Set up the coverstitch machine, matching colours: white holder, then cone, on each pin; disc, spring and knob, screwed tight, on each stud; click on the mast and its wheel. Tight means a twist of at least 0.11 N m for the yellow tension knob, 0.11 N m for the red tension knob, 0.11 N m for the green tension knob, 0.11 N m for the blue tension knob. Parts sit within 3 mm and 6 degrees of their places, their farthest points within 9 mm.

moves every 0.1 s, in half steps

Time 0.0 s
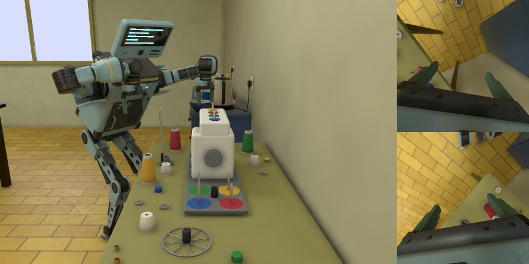C516 R423582639500600500564500577110e361541594 L512585710501600500564500577110e516542787

hold
R500496500e504508499 L500494500e502504499
R500484500e511518496 L500482500e505514496
R500470500e516516496 L500470500e505512492
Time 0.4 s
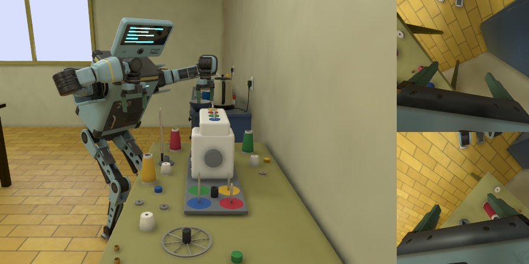C516 R423579639500600500564500577110e362543594 L512583710500600500564500577110e517543786

R500456500e517506500 L500458500499500498500e505502490
R500448500497500499500e518498504 L500446500e503492490
R501448502e517490505 L500448500e500484489
R501454502e512482504 L500454500e498482490
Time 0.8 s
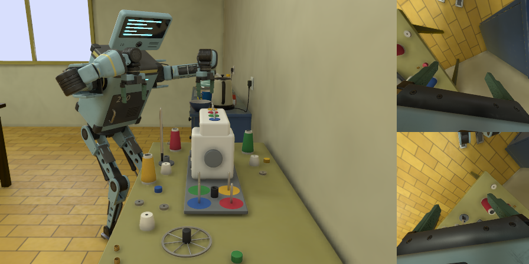C516 R423568639501600499564500577110e366542594 L512572710501600499564500577110e517542784

R500454500e510478505 L502454499e497476492
R500460500e506480504 L502460499e498476494
R500462500e507480506 L500462500e497476497
R500456500e509476507 L500454500e496474495
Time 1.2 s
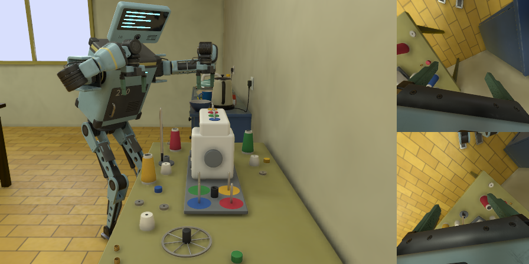C516 R423559639501600500564500577110e367538595 L512562710501600499564500577110e517537783

R500456500e507478508 L500456500e495474493
R500462500e503474508 L500464500e494476496
R500474500501500502500e494468507 L500474500e493478498
R500488500e493480505 L500490500e496496495
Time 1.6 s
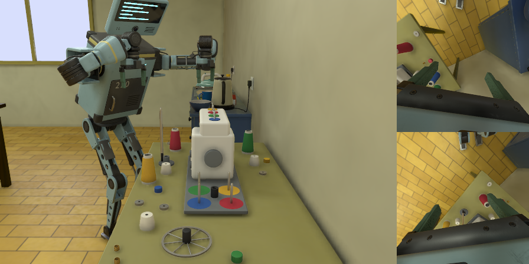C516 R423551639500600500564500577110e368532597 L512555710501600499564500577110e516531782

R502498499 Le498508494
hold
R500498500 L502498499500500500500
L500498500
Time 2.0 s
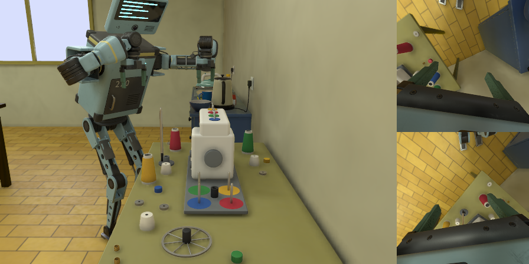C516 R423552639500600500564500577110e367531597 L512555710501600500564500577110e515532781

hold
L506494493
L519490482e501478487
L535488468e501462480
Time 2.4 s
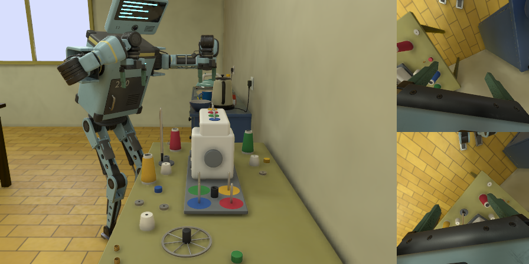C516 R423552639500600500564500577110e367531597 L514554708501600500564500577110e515531780

L545484456501500502500e499452468
L550482452e497452458
L547484455e495454463
L538488465e495460468
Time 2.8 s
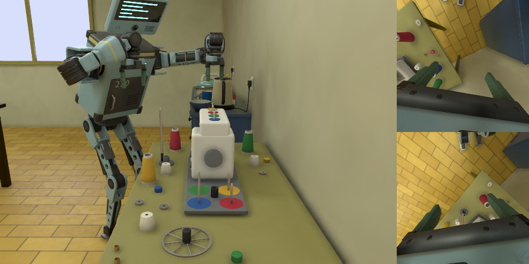C516 R423552639500600500564500577110e367531597 L524551699499600501564500577110e515521772

L525492476e495472481
L514498486e498490488
Le499494496
hold
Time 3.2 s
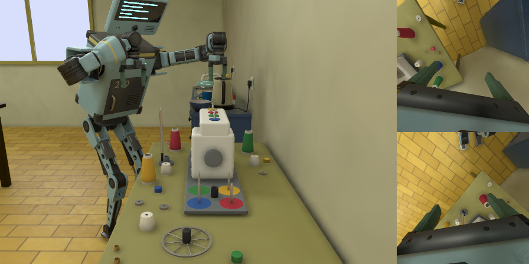C516 R423552639500600500564500577110e367531597 L528550695500600500564500577110e514517769

hold
hold
hold
hold
B500498500
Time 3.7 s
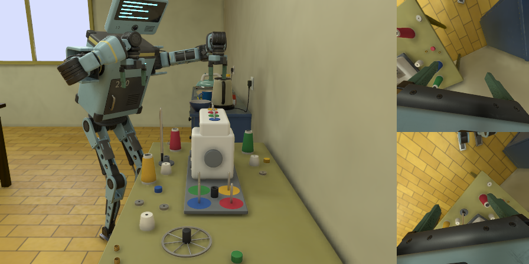C516 R423552639500600500564500577110e367531597 L528550695500600500564500577110e514517769

B500494500
B500489500
B500485500
B499481500
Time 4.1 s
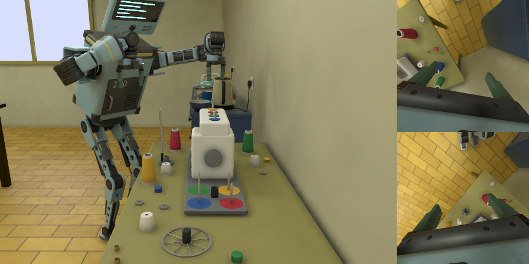C516 R420552636500600500564500577110e365531594 L525550692500600500564500577110e511517766

B499477500
B499473500
B500471500
B500468500
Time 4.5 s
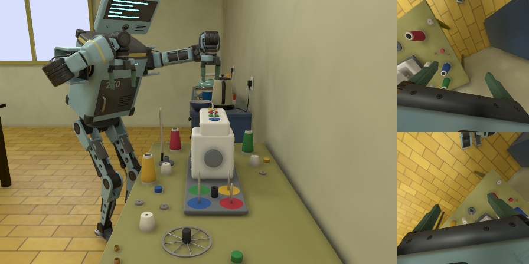C516 R412552626500600500564500577110e357531586 L516550683500600500564500577110e504517757

B499466500
B499464500
B499463500
L500500500 B499462500
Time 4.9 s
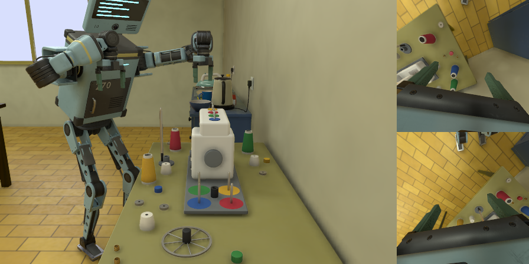C516 R401552614500600500564500577110e347531574 L506550671500600500564500577110e494517745

B499463500
B499463500
B499464500
B500465500
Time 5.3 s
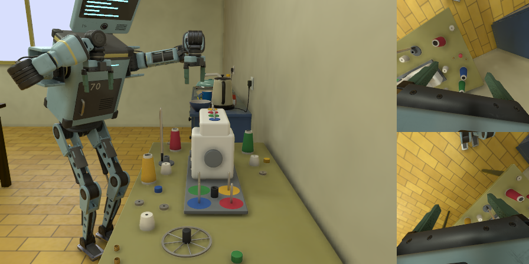C516 R391552602500600500564500577110e336531562 L495550659500600500564500577110e483517733

B500467500
B499470500
B499473500
B500476500
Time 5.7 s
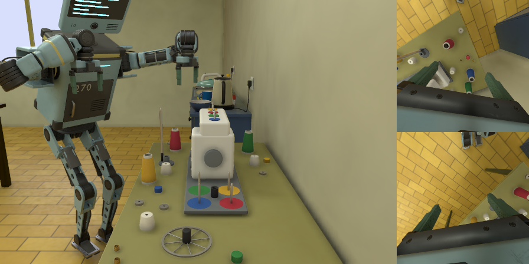C516 R383552593500600500564500577110e327531551 L488550650500600500564500577110e474517723

B500480500
B500483500
B499488500
B499492500
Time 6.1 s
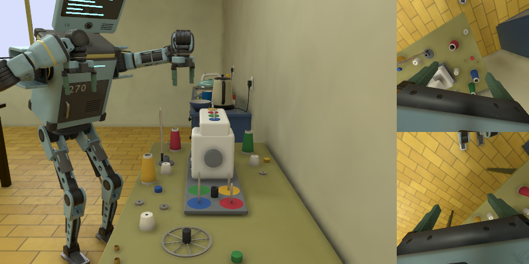C516 R378552587500600500564500577110e322531546 L483550644500600500564500577110e469517717

hold
B503498501
B510496502
B518492504
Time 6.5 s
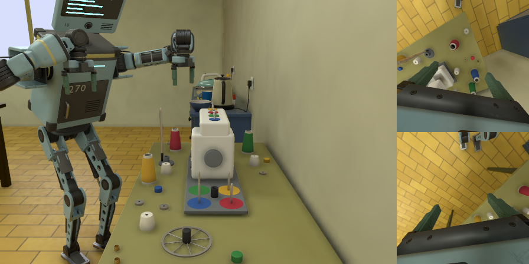C516 R379551585500600500563500577110e323531543 L483550642500600500563500577110e469517716

B526488506
B533484508
B540481510
B546479512
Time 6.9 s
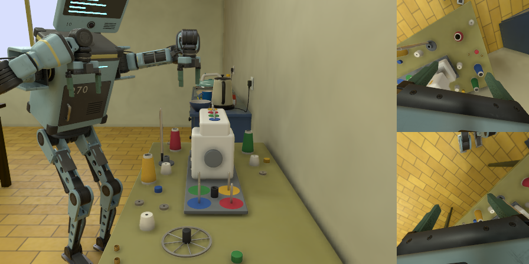C516 R387552573500600500562500579110e333531529 L490550632500600500562500579110e475517705

B551477512
B556474513
B559472514
B561472515
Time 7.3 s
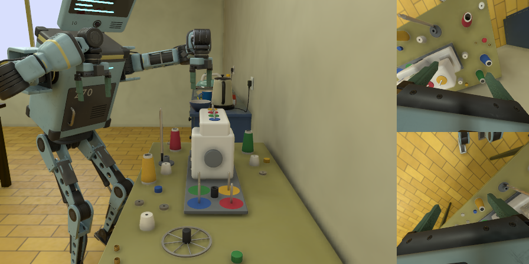C516 R406552548500600500558500582110e350531506 L506550612500600500558500581110e486517687

B563472516
B564471516
B563471515
B562472515
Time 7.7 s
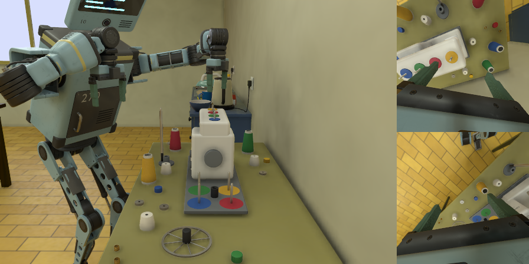C516 R426552524500600500554500584110e372531480 L523550593500600500554500584110e499517667

B559473515
B555475514
B550477512
B546479511
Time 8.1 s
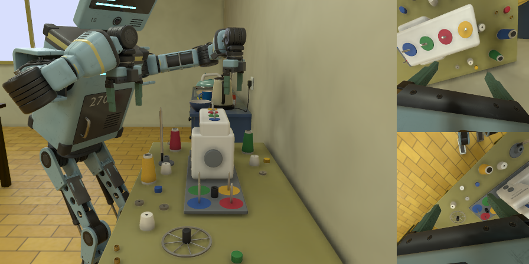C516 R441552507500600500551500586110e393531457 L536550579500600500551500586110e511517650

B539482509
B532485508
B525488506
B518492505
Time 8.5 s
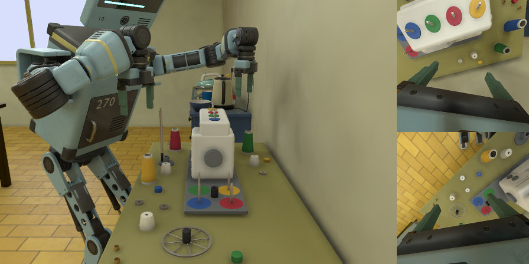C516 R454552494500600500549500587110e405531444 L546550569500600500549500587110e519517639

B510496502
hold
hold
hold
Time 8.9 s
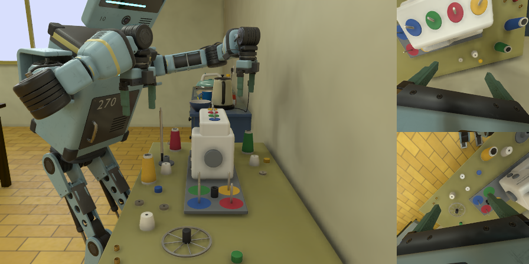C516 R455552494500600500548500588110e408531442 L547550568500600500549500587110e521517638

hold
hold
hold
hold
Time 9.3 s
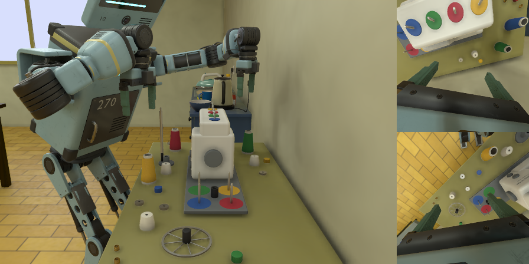C516 R455552493500600500548500588110e407531442 L547550568500600500549500587110e520517638

R502516489500500500460e485498495
R504536475500500500460e468496488
R508556463500502500460e451492482
R509570454500502500466e447494483
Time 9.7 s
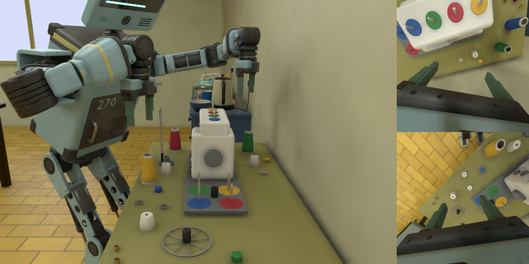C516 R456561487500600500549500587069e402530440 L547550568500600500549500587110e521517638

R510580447500502500500e453510488
R512588445e460528491
R513592442500502500500
R513592442
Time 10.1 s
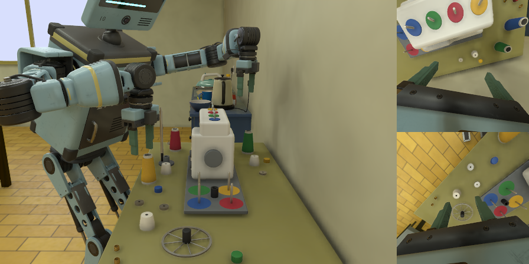C516 R459580475499600500551500586056e393535438 L547550568500600500549500587110e520517638

R512590445499502498500
R510590447
R510594452499502498500
R509592456500502500500
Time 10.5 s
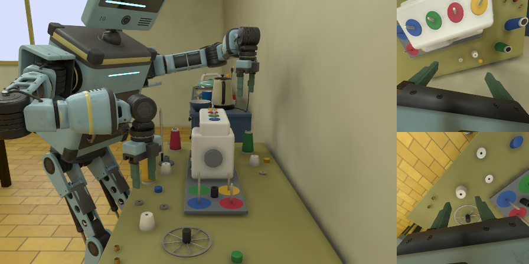C516 R462601464500600501552499585056e388543438 L547550568500600500549500587110e520517638

R505580468500502500500
R504568482
R502550493
R500530500
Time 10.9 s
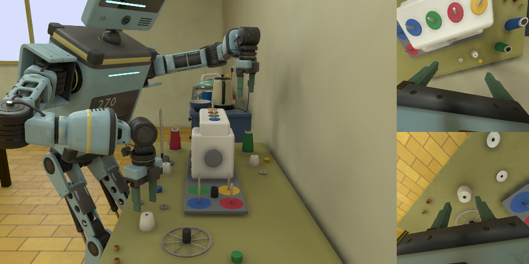C516 R462614460500600501553499585056e388548439 L547550568500600500549500587110e520517638

R501514502
hold
hold
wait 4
R501514502
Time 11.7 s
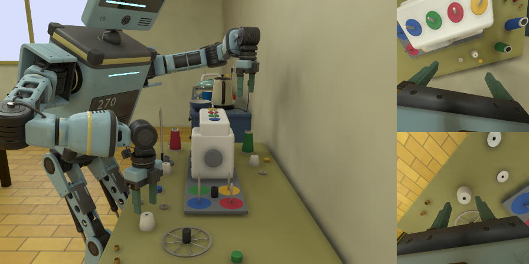C516 R463615461500600501553499585056e388549439 L547550568500600500549500587110e521517638

R503530503
R501540504
R501540502
R500532500
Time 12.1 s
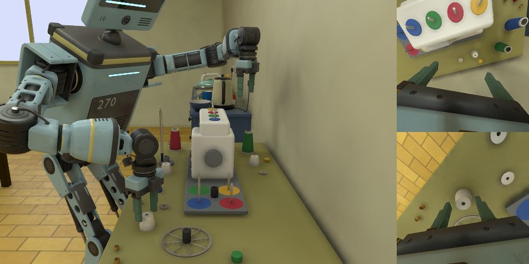C516 R463622461500600501553499585056e389552440 L547550568500600500549500587110e521517638

R500520500
R500510500
hold
R500500500
hold
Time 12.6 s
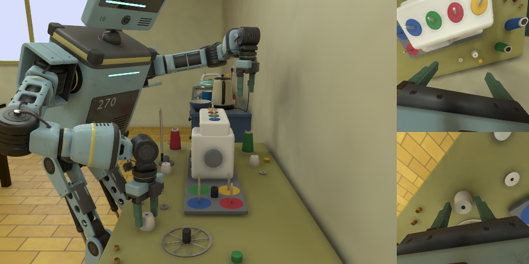C516 R463625461500600501553499585056e390554440 L547550568500600500549500587110e520517638

R500500500500500500460
R500500500500500500460
R500500500500500500460
R500500500500500500461
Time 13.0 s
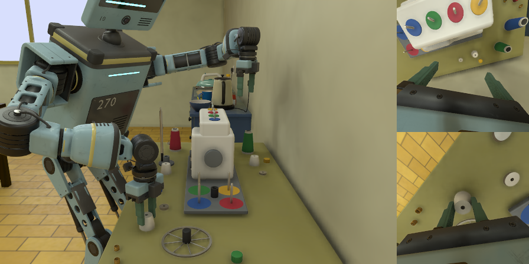C516 R463625461500600501553499585038e390554441 L547550568500600500549500587110e521517638

hold
hold
R500480500
R504460505500498500500
R517446522500496500500
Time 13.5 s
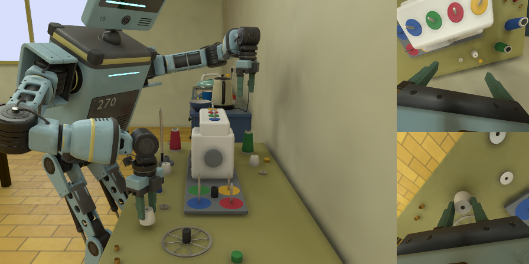C516 R464620462500600501552499585038e389552440 L547550568500600500549500587110e521517638

R530444540500494500500
R544442556500492500500
R553446568500490500500
R557452575500490500500
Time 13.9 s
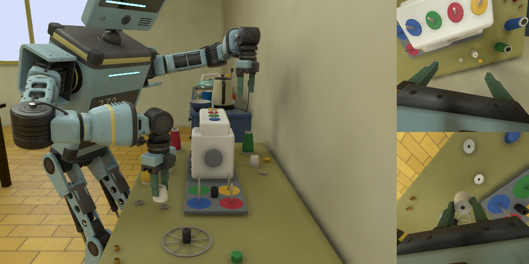C516 R472609473500600501547499588038e400550442 L547550568500600500549500587110e521517638

R557456575500490500500
R558460577500490500500
R559464578502490499500
R561466578502490499500
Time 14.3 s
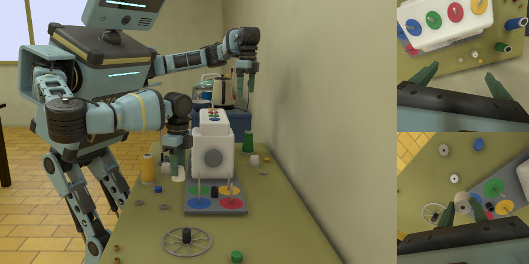C516 R486599492500600501539499592038e417549449 L547550568500600500549500587110e521517638

R561468578500488500500
R561474578499490498500
R557486575499490498500
R545508558499492498500
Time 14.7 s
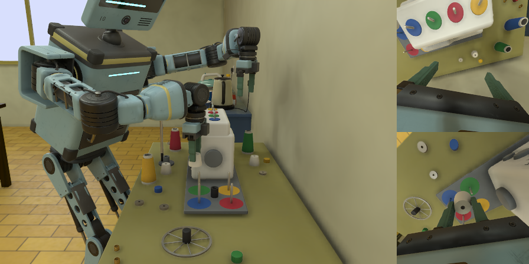C516 R497594507500600501533499595038e434546461 L547550568500600500549500587110e521517638

R529528538500494500500
R513532519
R504526505
R500514500
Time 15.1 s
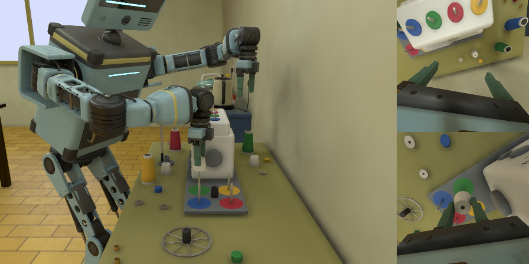C516 R501600512500600501530499595038e438549466 L547550568500600500549500587110e521517638

hold
hold
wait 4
R496506501
R495510504
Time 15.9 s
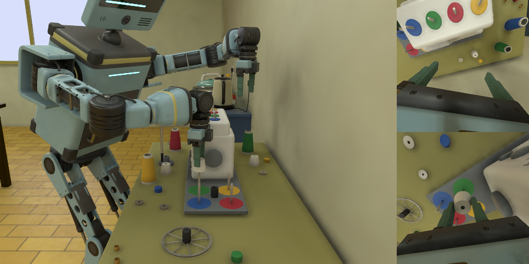C516 R500602513500600501530499595038e438549466 L547550568500600500549500587110e520517638

R497514503
R499516503
R500522500
R500530500
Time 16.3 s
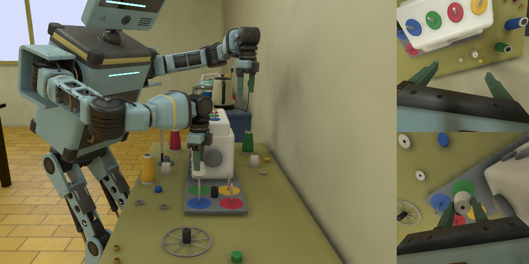C516 R500606513500600501530499595038e437551466 L547550568500600500549500587110e520517638

R500542500
R498550501
R497552499500498500500
R497548499
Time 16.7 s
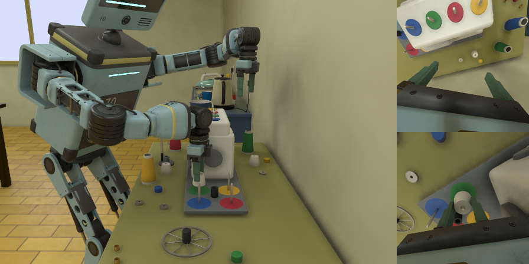C516 R500616513501600501530499596038e436556467 L547550568500600500549500587110e521517638

R497538499
R497526499
hold
R497504499
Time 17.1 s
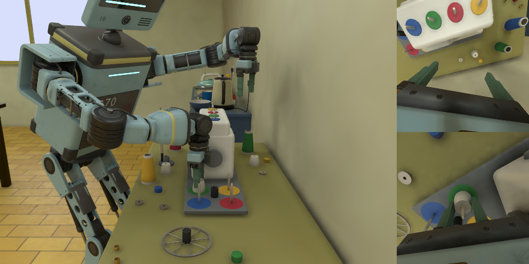C516 R500621513501600501530499596038e436559468 L547550568500600500549500587110e520517638

hold
hold
R497502499500500500514
hold
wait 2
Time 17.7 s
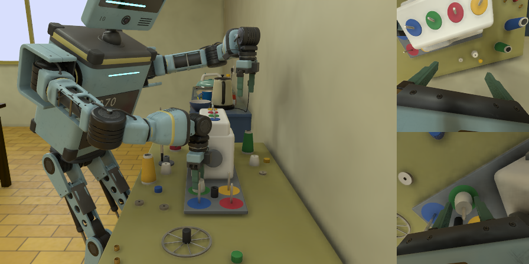C516 R500621513501600501530499596052e436559468 L547550568500600500549500587110e520517638

R501488502
R503468501
R500444500500500500504
R497424499
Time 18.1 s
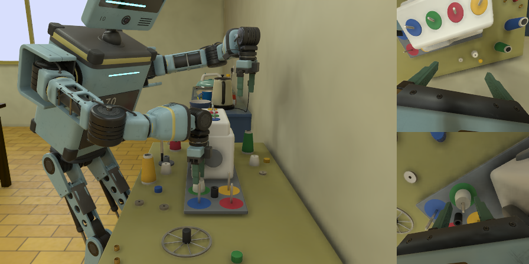C516 R500615513501600501529499596056e436556467 L547550568500600500549500587110e520517638

R478418499501498502500
R444434497501494502500
R413458500500490500500
R398484508500490500500
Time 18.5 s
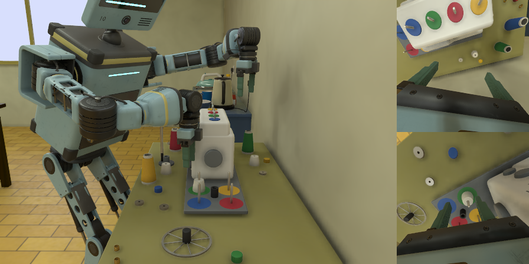C516 R489600513501600501525499597056e431550460 L547550568500600500549500587110e521517638

R404500529501490502500
R418508562501490502500
R441508588501490502500
R463508603501490502500
